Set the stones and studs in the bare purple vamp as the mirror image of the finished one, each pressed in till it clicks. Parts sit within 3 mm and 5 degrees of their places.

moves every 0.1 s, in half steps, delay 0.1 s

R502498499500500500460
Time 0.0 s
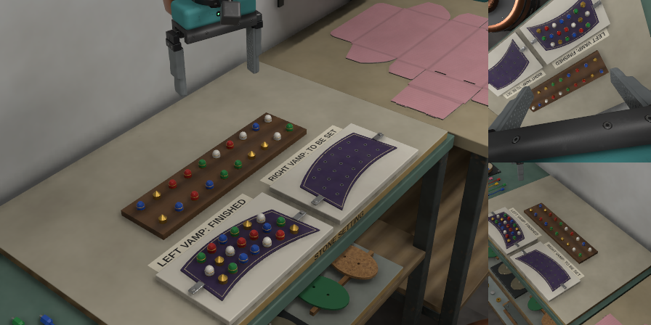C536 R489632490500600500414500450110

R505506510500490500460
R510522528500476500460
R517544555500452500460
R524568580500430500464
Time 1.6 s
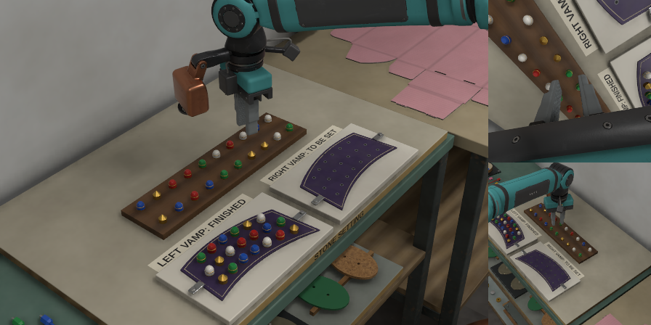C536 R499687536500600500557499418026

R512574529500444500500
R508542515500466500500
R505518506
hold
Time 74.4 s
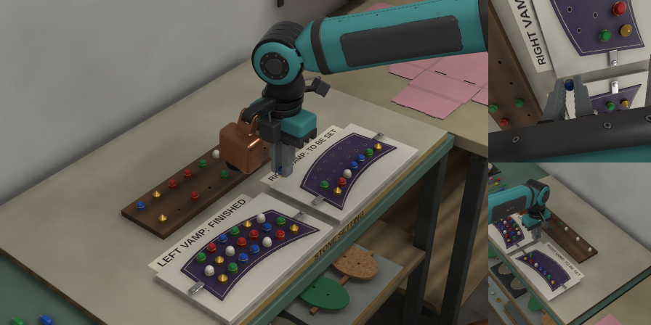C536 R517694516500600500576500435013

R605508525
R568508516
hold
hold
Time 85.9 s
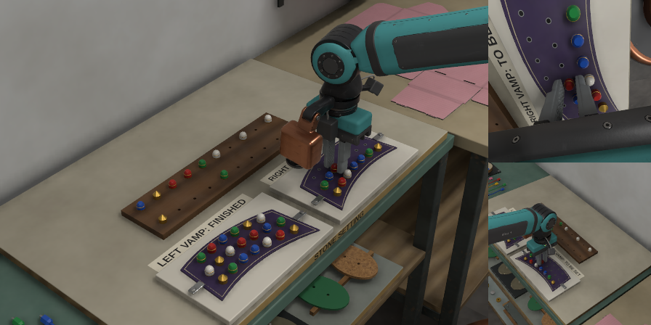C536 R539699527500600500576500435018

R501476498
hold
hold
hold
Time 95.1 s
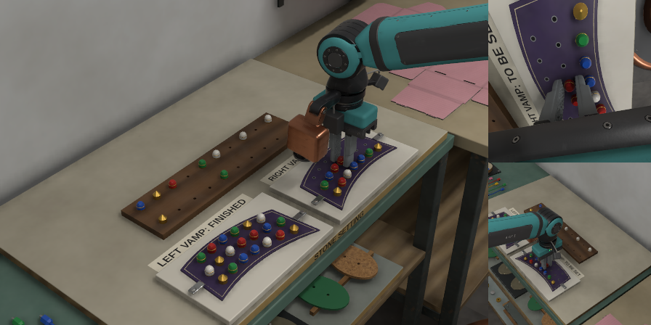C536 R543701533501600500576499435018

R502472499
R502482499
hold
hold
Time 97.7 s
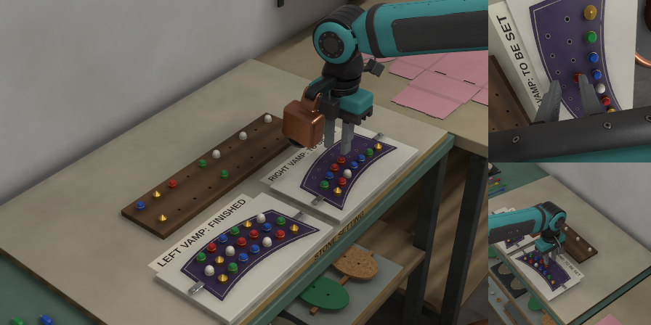C536 R540695536500600500576500435026

R417496602
R415496604
R415498604
R415502604
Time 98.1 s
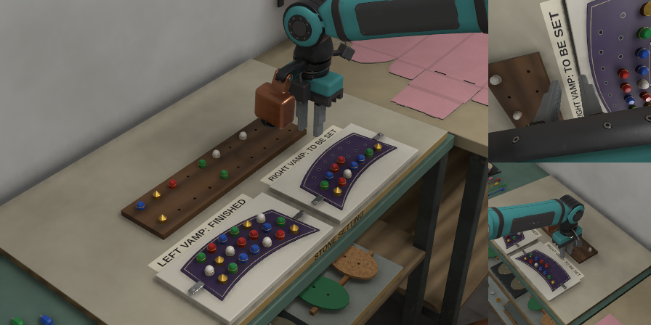C536 R527695551500600500576499435026

R419506603
R429512589
R443518573
R463516545
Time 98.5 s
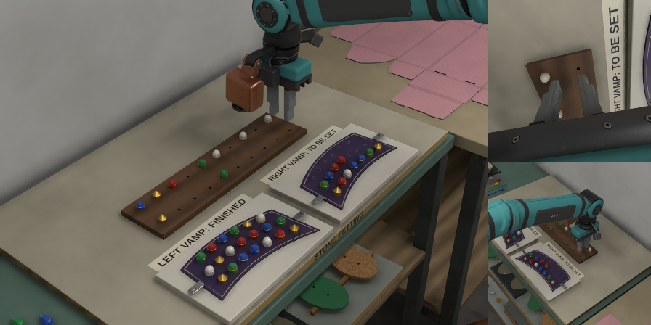C536 R515696567500600500576499435026

hold
hold
hold
hold
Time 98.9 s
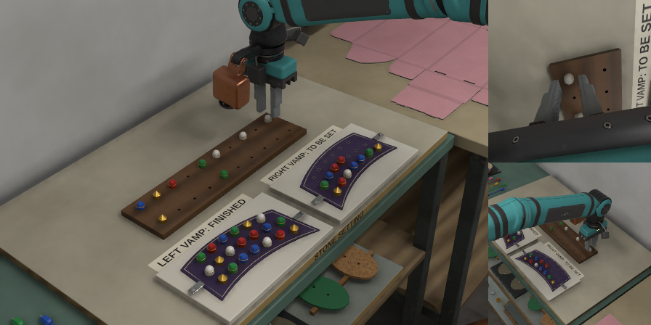C536 R510698572500600500576500435026

R502510501
R502522501
R502526501
R502520501
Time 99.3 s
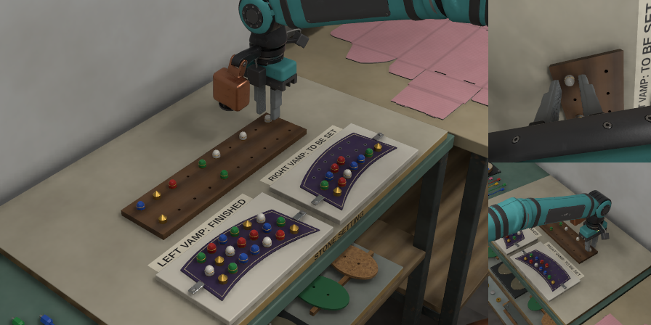C536 R510701572500600500576500435026

R502512499
R502504499
hold
R502498499500500500474
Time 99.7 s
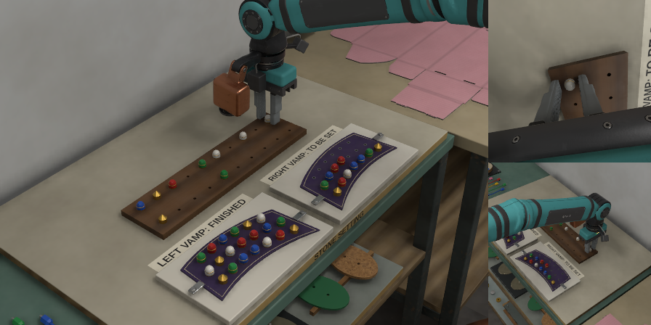C536 R510702572500600500576500435026

hold
hold
hold
R502494501
R502478501
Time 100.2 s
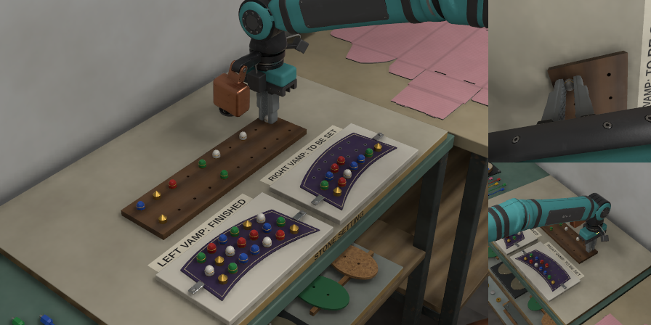C536 R510702572500600500576500435013

R505460497
R517446486
R532444470
R555456448
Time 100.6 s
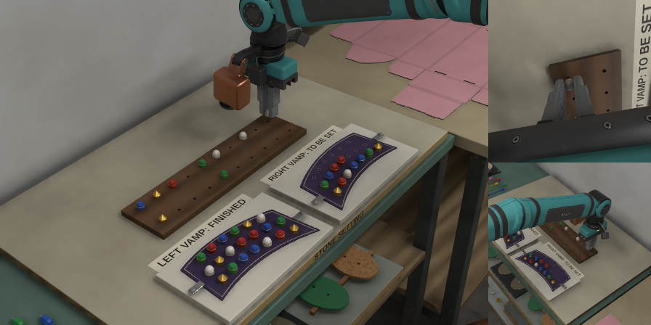C536 R510697572500600500576500435013

R576474429
R592488417
R598494410
R600496409
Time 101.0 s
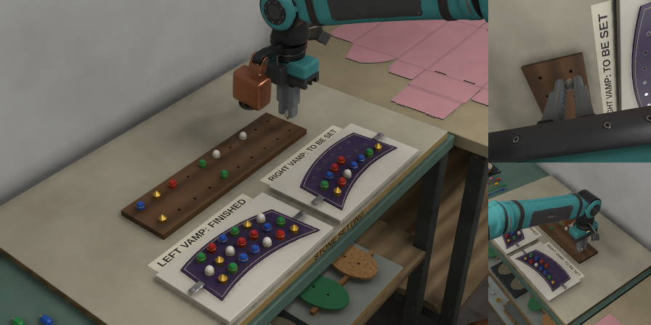C536 R521693562500600500576500435013

R599498407
R599500407
R597502408
R584506421
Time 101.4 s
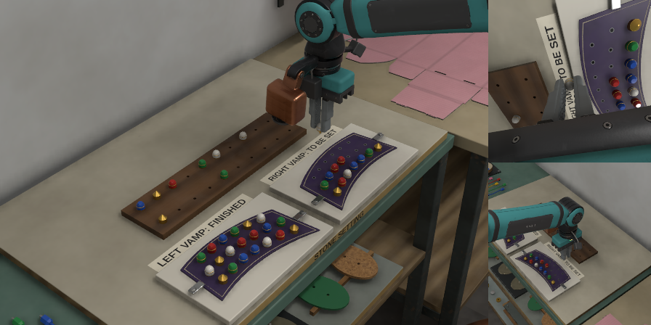C536 R538693546500600500576500435013

R570510435
R546508459
hold
R509500490
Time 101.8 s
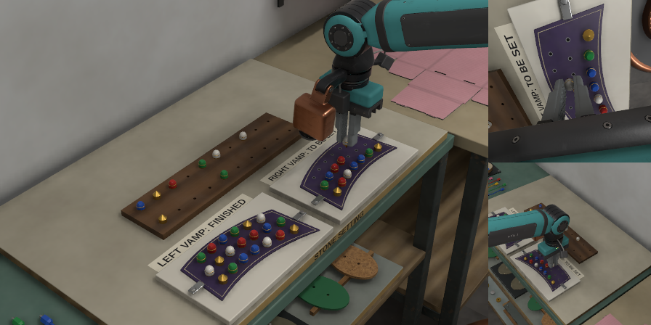C536 R546695539500600500576500435013

hold
hold
R502498499
hold
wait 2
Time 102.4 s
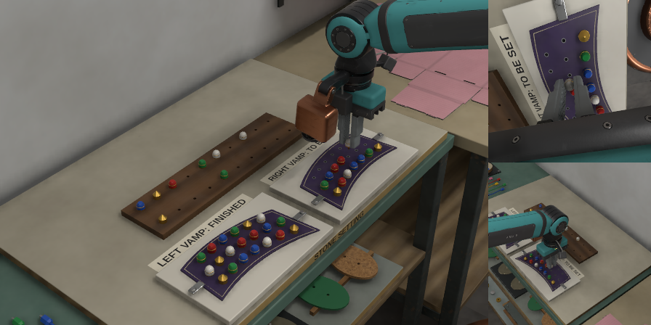C536 R547695538500600500576500435013

R502498499
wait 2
R502512499
R502524499
R502532499
R501530498
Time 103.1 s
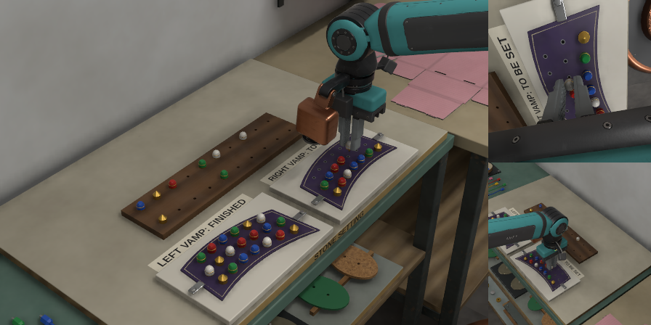C536 R547697538500600500576500435013

R501522498
R501516498
R502512499
hold
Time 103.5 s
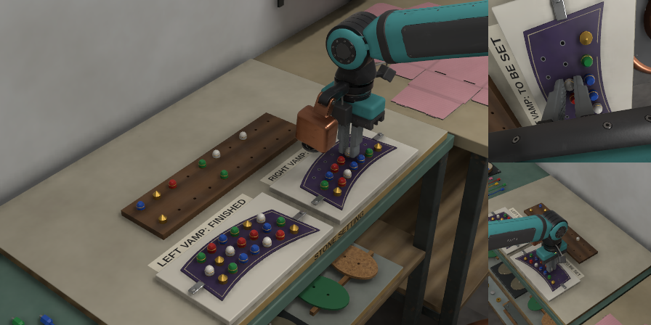C536 R547701538500600500576500435013

R502502499
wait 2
R502500499500500500510
R502500499500500500505
R502500499
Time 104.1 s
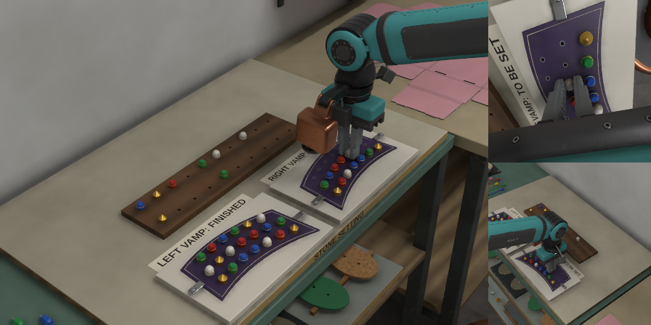C536 R547701538500600500576500435021

hold
R502490499
R502474501
R502466501
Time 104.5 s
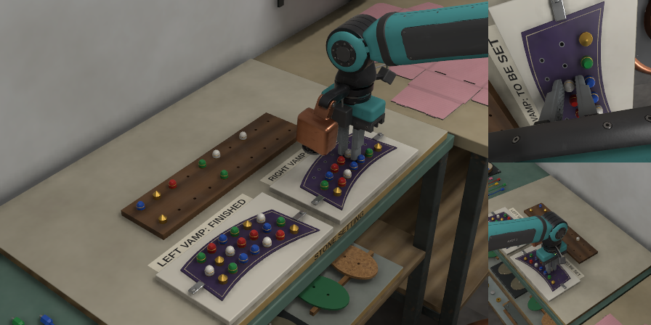C536 R547702538500600500576500435018

R502468499
R501478498
R501486498
hold
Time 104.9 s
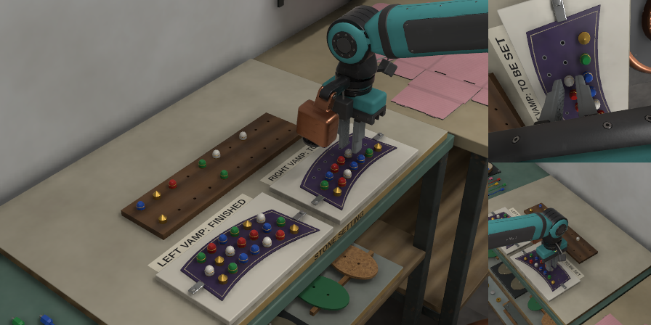C536 R547697538500600500576500435018

hold
R502498499500500500482
hold
hold
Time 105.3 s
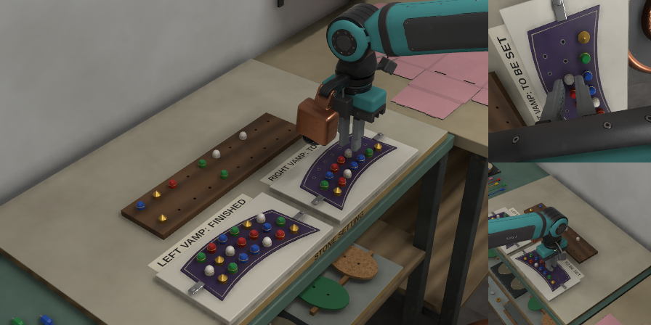C536 R547697538500600500576500435005

hold
R500502500
R500512500
R500522500
R502532499
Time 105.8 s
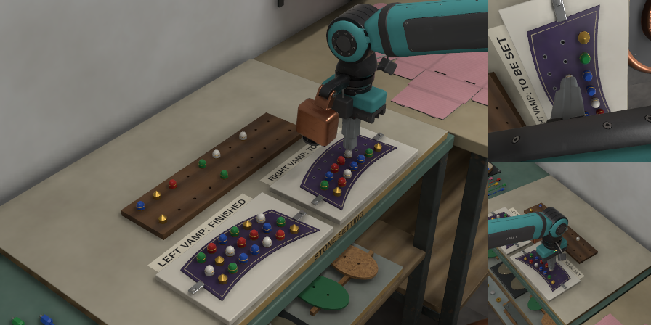C536 R547698538500600500576500435000

R502530499
hold
R502528499
hold
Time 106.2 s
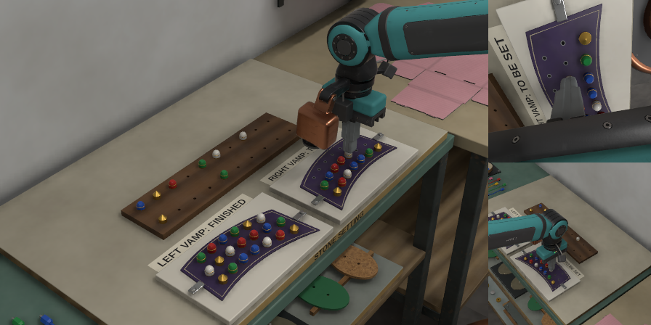C536 R547699538499600500576501435000

hold
R502504499
R499484498499500498526
R480474492
R455470484500500500500
R418474473
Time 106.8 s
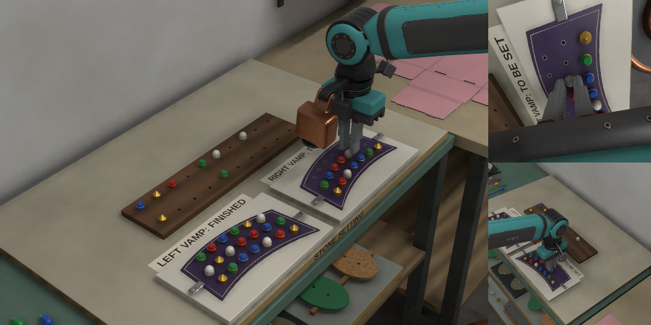C536 R546697538500600500576499435026

R389484465
R368492460
R358496457
R354498456
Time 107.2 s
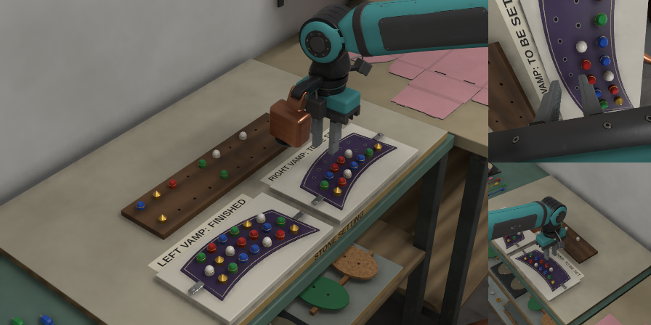C536 R532695534500600500576500435026

R353498454
R353498454
R353498454
R353498456
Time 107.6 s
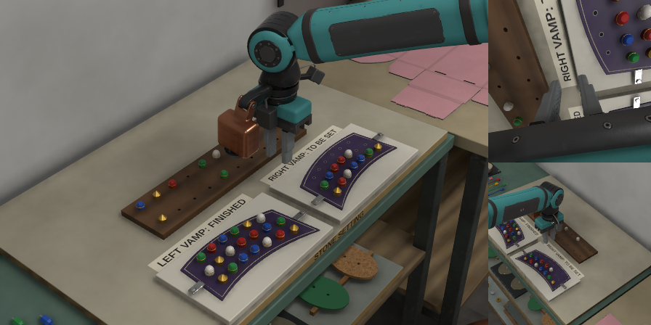C536 R510695527501600500576500435026

R353498456
R353498456
R353498456
R354500456
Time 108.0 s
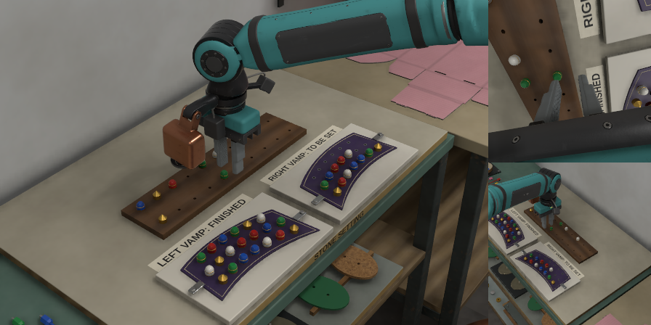C536 R488695520501600500576500435026

R356504457
R376512463
R400518470
R437514479
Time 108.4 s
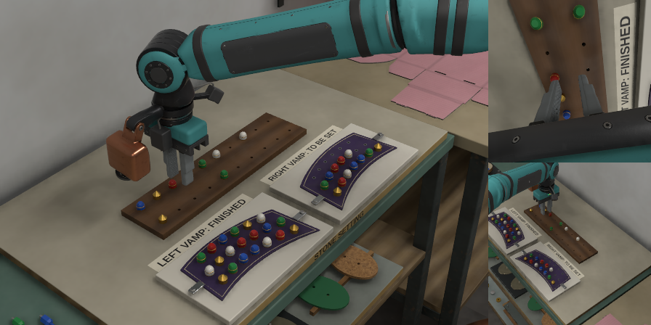C536 R466696514501600500576500435026

hold
hold
hold
hold
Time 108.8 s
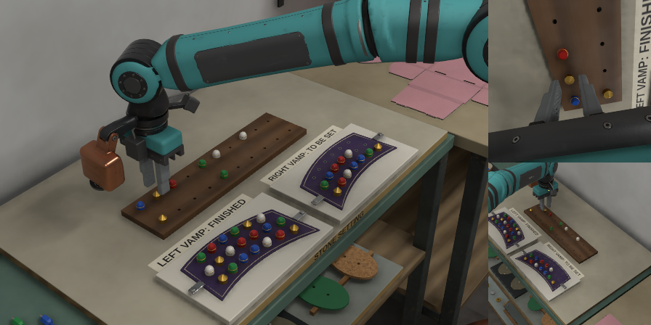C536 R458698511500600500576500435026

R502512501
R502526501
R502528501
R502522499
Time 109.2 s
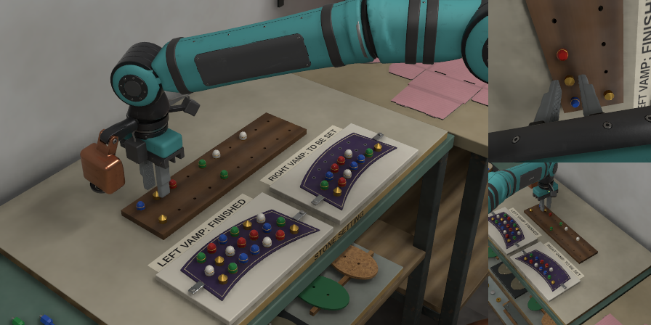C536 R458700511500600500576500435026

R502510499
hold
hold
R502498501500500500474
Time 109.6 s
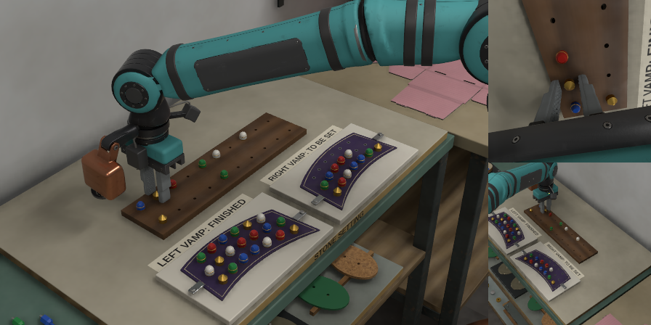C536 R458703511500600500576500435026

hold
hold
hold
R502494499
R502478499
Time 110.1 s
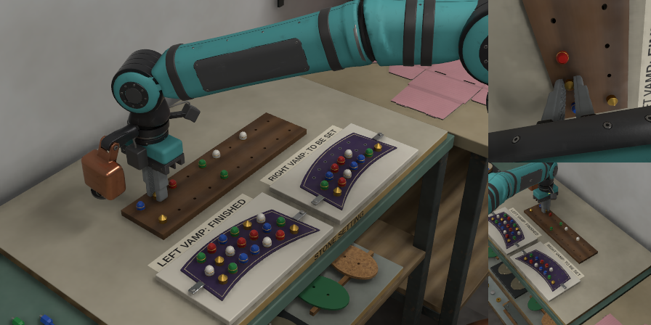C536 R458703512500600500576500435013

R506458500
R525444506
R552442516
R589456529
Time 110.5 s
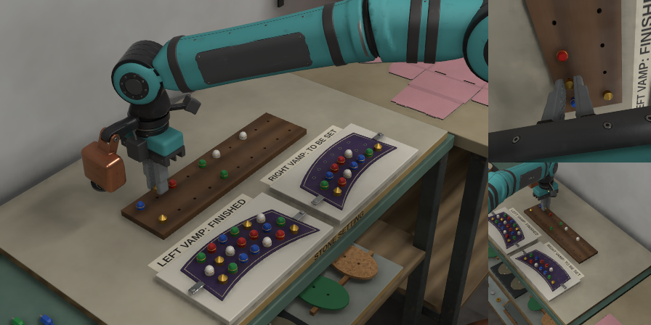C536 R459698512500600500576500435013

R622474539
R643488545
R653494548
R656496549
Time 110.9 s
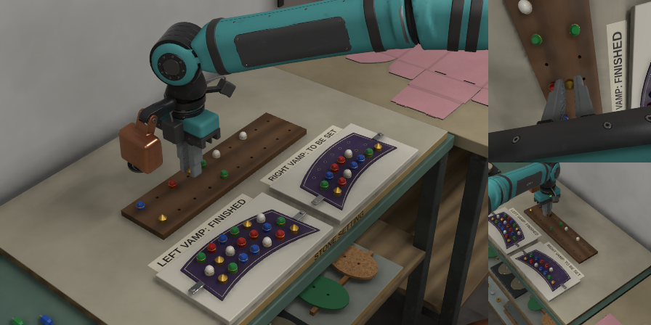C536 R479693519500600500576500435013

R658498550
R658498550
R658498550
R658496550
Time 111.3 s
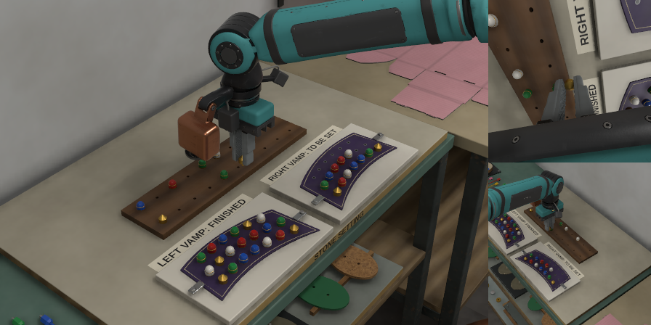C536 R499693526500600500576500435013

R658496550
R658496550
R658498550
R658500550
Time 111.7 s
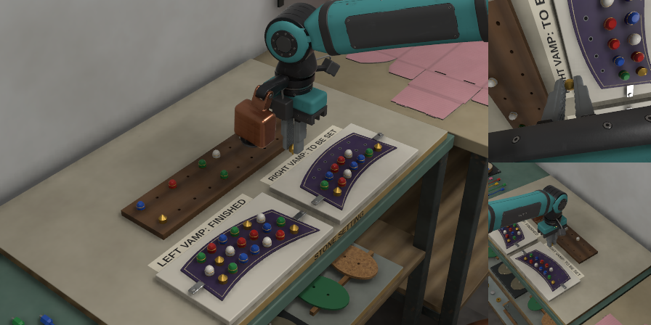C536 R526693534499600499576500435013

R655502549
R635506543
R609508535
R570508523
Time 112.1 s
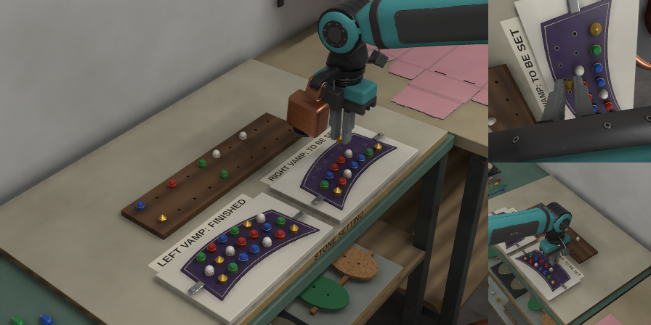C536 R545694541499600499576500435013

hold
hold
hold
R502498499
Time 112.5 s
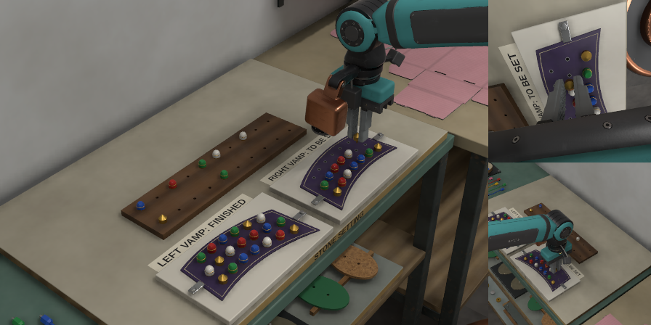C536 R551695543500600500576500435013

hold
R502500499
R502510499
R502522499
R502530499
R500528500
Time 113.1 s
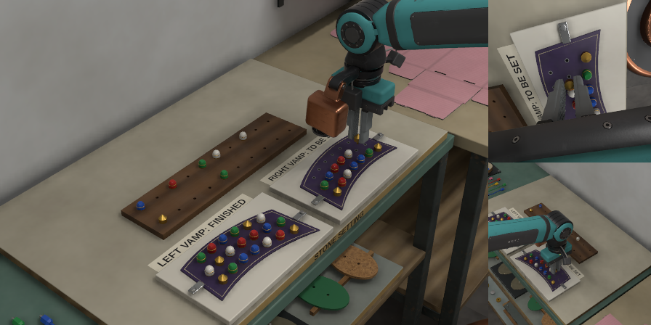C536 R552697543500600500576500435013

R500524500
R501518498
R502512499
hold
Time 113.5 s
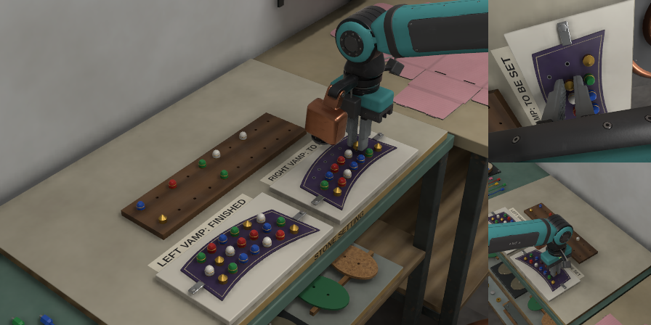C536 R551700543500600500576500435014

hold
hold
R502500499500500500510
R502500499500500500505
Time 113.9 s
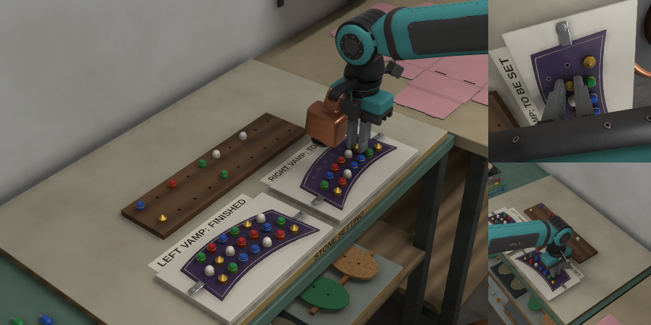C536 R551701543500600500576500435014

R502496499
R505484497
R502468499
R502466499
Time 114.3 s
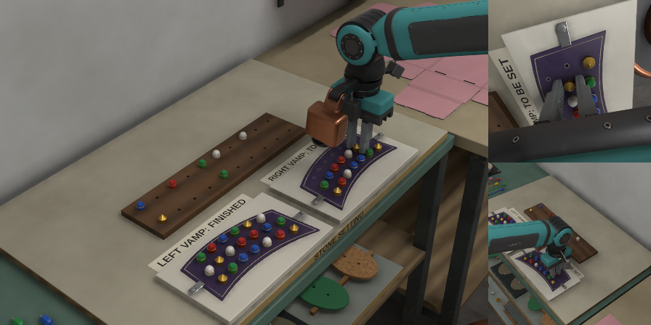C536 R552701543500600500576500435018

R501470498
hold
hold
hold
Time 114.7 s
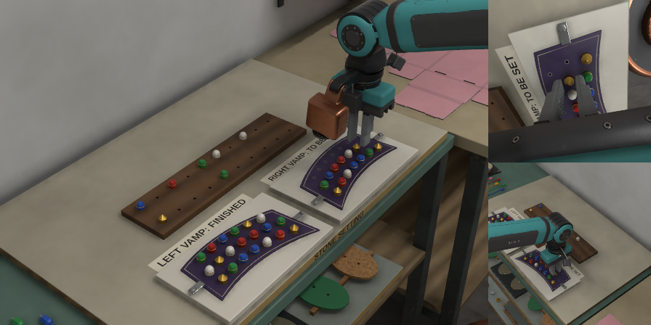C536 R552697543500600500576500435018

R502496499500500500482
hold
hold
hold
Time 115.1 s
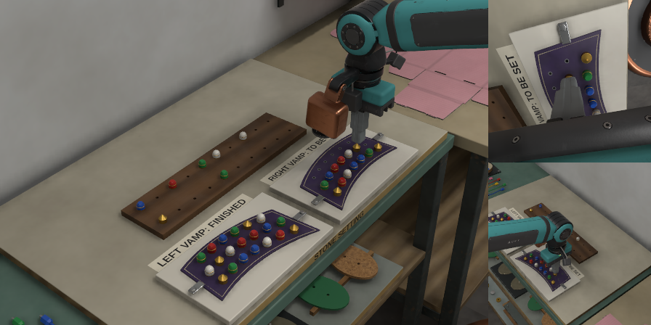C536 R552697543500600500576500435000

R500500500
R500508500
R500518500
R501528498
R502534499
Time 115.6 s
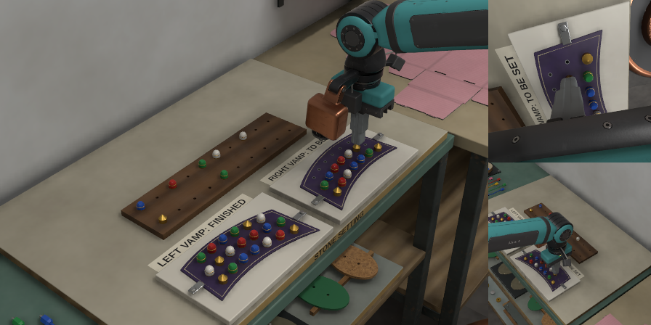C536 R552698543500600500576500435000

R502528499
hold
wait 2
R502504499
R498482499499500498526
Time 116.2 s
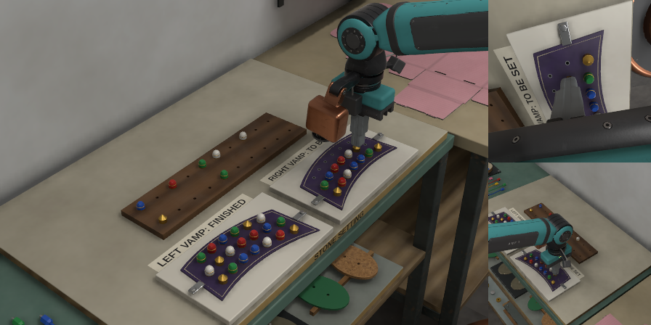C536 R552699543499600500576501435000

R480474502
R455468510
R421474518
R391486528
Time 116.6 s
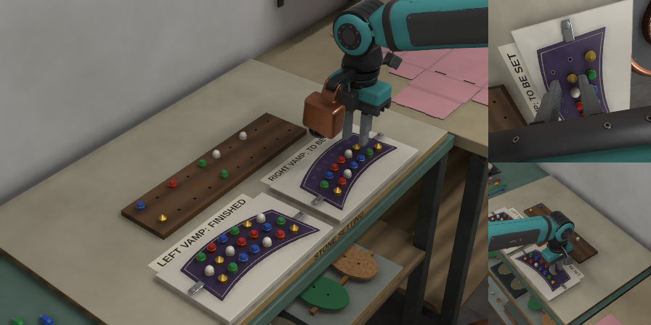C536 R549696544500600499576500435026

R371494534
R360498535
R357498537
R356498536
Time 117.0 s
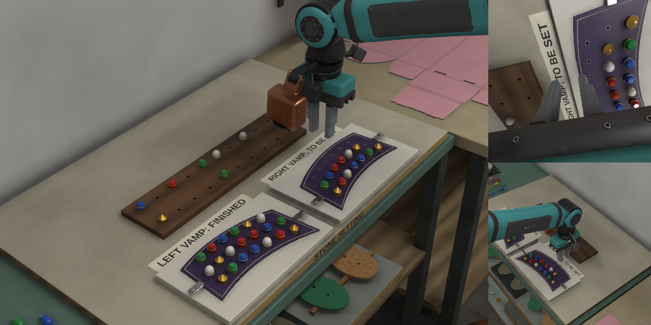C536 R529695549501600499576499435026

R356500536
R360504535
R378512530
R403518525
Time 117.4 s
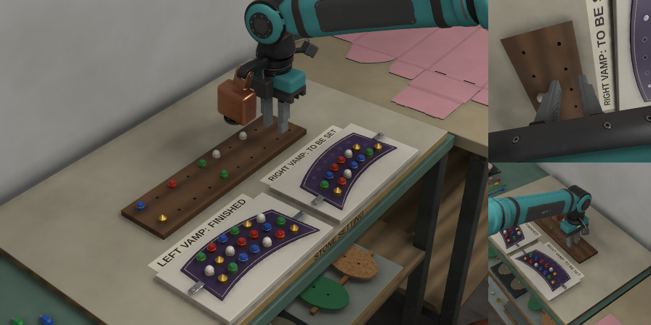C536 R510695554501600499576499435026

R439516515
hold
hold
hold
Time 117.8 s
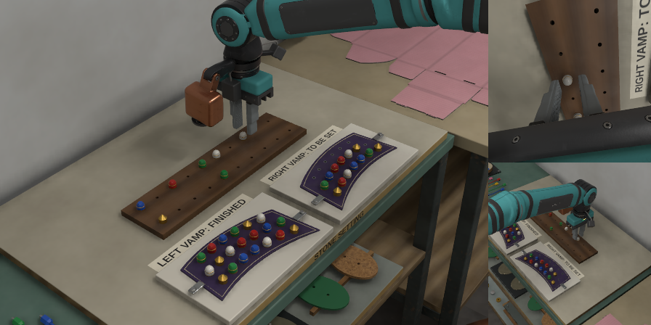C536 R497698557501600499576499435026

hold
R500512500
R500524500
R500528500
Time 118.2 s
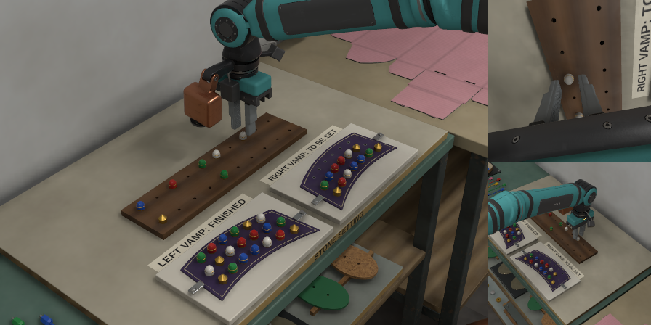C536 R497699557500600499576499435026

R500522500
hold
hold
hold
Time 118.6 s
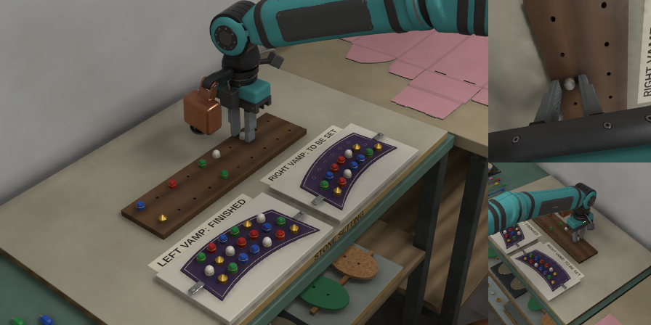C536 R496702557500600499576499435026

R502498501502500501474
hold
hold
hold
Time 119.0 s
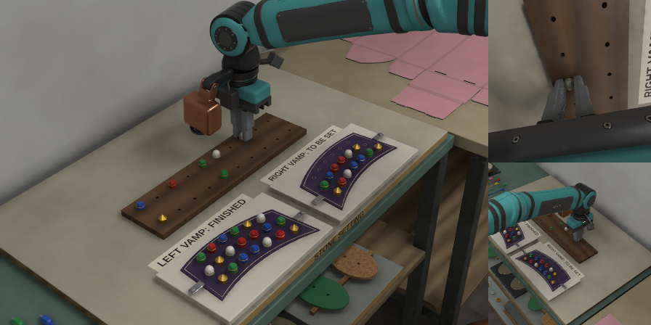C536 R496702557500600500576500435013

R502494499
R502478499
R507460498
R526446495
R553444491
